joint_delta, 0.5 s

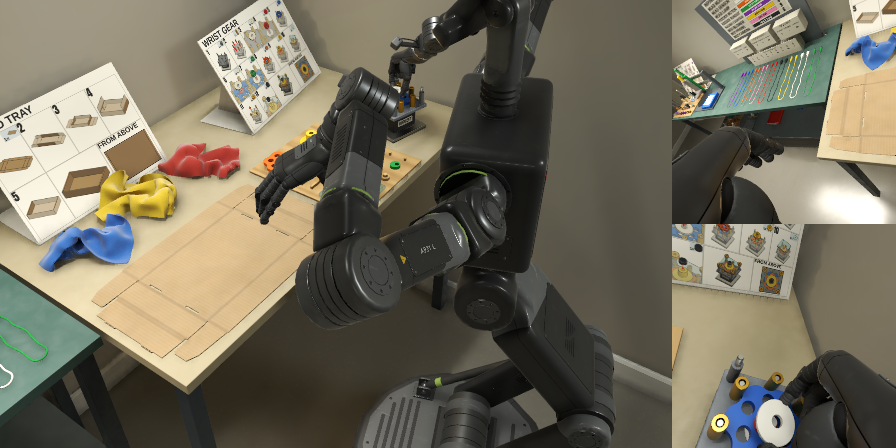R joints 28 116 -66 103 66 -20 76, 300 -650 125, 14 12 -98, 65 -76 0, 25, tips 15 17 124, 15 71 125, 7 44 65, -10 42 58, -21 41 53. L joints 139 63 -86 140 -78 107 -87, 276 239 387, 0 1 -100, -94 -34 0, 96, tips 15 12 123, 21 -106 124, 4 -106 125, -13 -107 122, -28 -104 102. Torso joints 323. Base. Camera -34 1056 1069, 23 -74 -64, -96 -27 -3

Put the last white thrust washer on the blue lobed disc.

R525492474500456509541485t500506499i501494499m500500501r500500501l500500500 B500500500
